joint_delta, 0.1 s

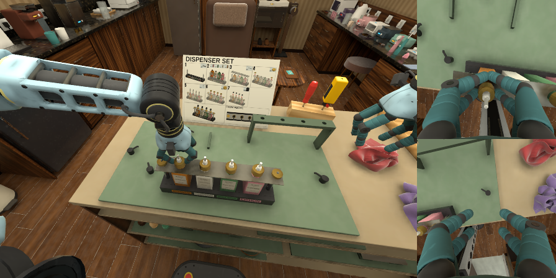R joints 133 68 -117 101 -73 101 -49, 441 -352 258, 0 0 -100, -16 -99 0, 43, tips 18 -30 131, 19 30 131, -19 30 131, -19 -30 131. L joints 123 44 -115 126 -81 75 -5, 400 130 162, 16 2 -99, 14 -99 0, 0, tips 19 8 126, 19 -3 124, -19 -21 130, -19 21 131. Torso joints 698. Base. Camera 131 9 546, 66 9 -74, 13 -99 0

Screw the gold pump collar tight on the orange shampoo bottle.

R500500500500500500500501t500500500i500499500m500500500r500500500 L497504505501500498456500t500494497i500509495m500529486r500470486 B500500500
